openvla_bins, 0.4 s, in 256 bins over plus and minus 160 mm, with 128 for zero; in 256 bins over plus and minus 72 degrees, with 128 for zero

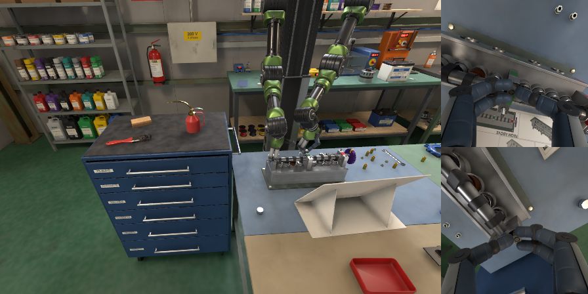R 274 61 1064, 2 83 55, -45 50 -74, 2, tips 0 -10 128, 12 9 130, -12 9 130. L 459 25 1111, 2 83 56, 95 -18 24, 2, tips 0 9 129, 12 -11 130, -12 -10 130. Base. Camera 802, -2 -83 -56

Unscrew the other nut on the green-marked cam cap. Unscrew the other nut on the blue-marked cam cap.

128 127 127 129 155 146 6 128 121 132 128 133 130 128 134 131 129 126 127 129 158 148 7 128 136 132 128 122 130 128 121 130 128 128 128
